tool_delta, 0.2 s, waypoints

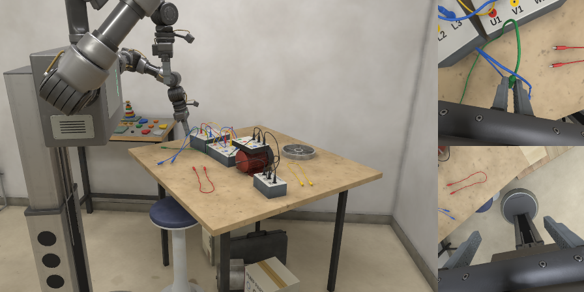R -180 185 1226, 0 100 0, 10 0 -99, 110. L -169 551 1775, 24 97 3, -10 6 -99, 11. Base. Camera 709, 0 34 94, 100 0 0

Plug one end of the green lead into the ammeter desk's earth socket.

R500500500 L556519497500521498489 B500500500
